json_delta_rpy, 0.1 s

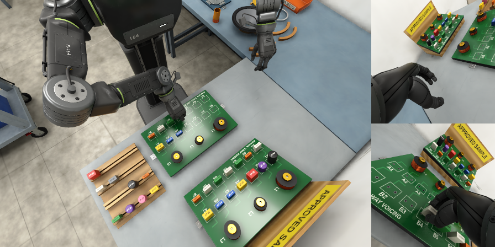R 383 -28 33, -1 0 -100, 99 15 -1, 7, tips 13 28 104, 19 48 106, 6 47 105, -9 36 47, -18 35 43. L 382 327 152, 0 -1 -100, -97 25 0, 39, tips 12 -14 105, 20 -65 106, 5 -65 105, -8 -33 56, -18 -32 50. Base. Camera 658 -136 702, -32 15 -94, 48 88 -2

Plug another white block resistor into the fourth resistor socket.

{"right": {"position": {"x": -0.4, "y": 0.3, "z": -2.3}, "grip": 0.00}}
